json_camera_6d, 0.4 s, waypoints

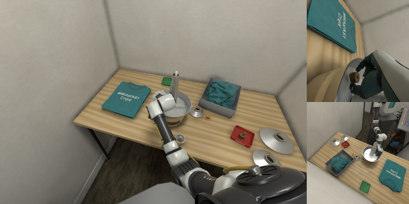R 48 7 839, 30 32 90, -62 -65 44, 20, tips 15 23 124, 15 72 126, 6 44 72, -10 40 64, -22 40 57. Base. Head -23 46. Camera 751, 0 -70 -72
{"arm": {"position": [0.048, 0.007, 0.839], "rotation": [-0.728, 0.686, 0.001, -0.616, -0.654, 0.440], "gripper": 0.020, "thumb": [0.015, 0.023, 0.124], "index": [0.015, 0.072, 0.126], "middle": [0.006, 0.044, 0.072], "ring": [-0.010, 0.040, 0.064], "little": [-0.022, 0.040, 0.057]}, "base": [0.000, 0.000, 0.000], "head": [-0.399, 0.799]}

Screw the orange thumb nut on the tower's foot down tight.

{"arm": {"position": [0.049, 0.008, 0.837], "rotation": [-0.286, 0.947, -0.145, -0.958, -0.277, 0.079], "gripper": 0.012, "thumb": [0.015, 0.027, 0.125], "index": [0.015, 0.065, 0.125], "middle": [0.006, 0.044, 0.074], "ring": [-0.010, 0.040, 0.065], "little": [-0.022, 0.039, 0.059]}, "base": [0.000, 0.000, 0.000], "head": [-0.381, 0.799]}
